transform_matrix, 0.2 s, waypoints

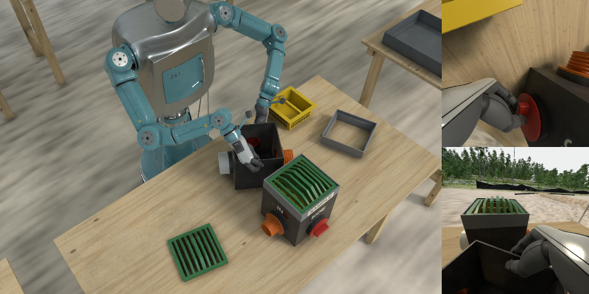R 654 -30 160, 31 49 -82, 84 -54 0, 2, tips 15 36 124, 21 53 126, 4 53 126. L 473 96 62, 35 -94 -2, -3 -3 100, 7, tips 16 -32 124, 21 -55 126, 4 -54 125. Base. Camera 1303 -686 1397, -50 38 -78, 63 78 -3
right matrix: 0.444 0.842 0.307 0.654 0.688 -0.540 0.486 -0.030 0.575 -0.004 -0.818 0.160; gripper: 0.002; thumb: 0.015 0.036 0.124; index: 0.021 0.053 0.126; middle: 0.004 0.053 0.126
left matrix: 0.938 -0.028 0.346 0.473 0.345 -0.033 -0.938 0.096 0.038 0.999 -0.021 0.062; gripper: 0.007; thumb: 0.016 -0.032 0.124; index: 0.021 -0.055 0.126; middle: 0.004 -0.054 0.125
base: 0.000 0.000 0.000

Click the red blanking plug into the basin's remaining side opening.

right matrix: 0.443 0.842 0.307 0.651 0.688 -0.539 0.486 -0.027 0.575 -0.005 -0.818 0.159; gripper: 0.000; thumb: 0.017 0.056 0.119; index: 0.020 0.044 0.122; middle: 0.004 0.051 0.123
left matrix: 0.938 -0.029 0.347 0.477 0.346 -0.033 -0.938 0.092 0.038 0.999 -0.021 0.063; gripper: 0.000; thumb: 0.016 -0.044 0.121; index: 0.020 -0.048 0.124; middle: 0.005 -0.049 0.122
